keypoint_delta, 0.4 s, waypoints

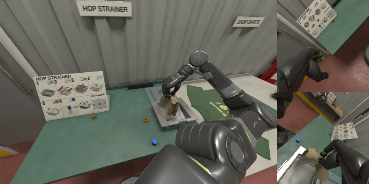R 175 349 386, 0 100 1, -97 0 -23, 1, tips 16 33 125, 21 48 125, 8 49 126, -13 47 122, -28 49 109. L -569 416 -83, 0 100 0, -3 0 -100, 46, tips 15 -17 124, 21 -77 125, 4 -77 125, -12 -77 121, -28 -80 109. Base. Head -43 39. Camera 570, 1 64 77, 100 -1 0

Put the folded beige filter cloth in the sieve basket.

R562593516474500491482496493t504539480i497479489m497488493r500500500l500500500 L500500500500500495500500504t500500500i500500500m500500500r500500500l500500500 B500500500 E500500
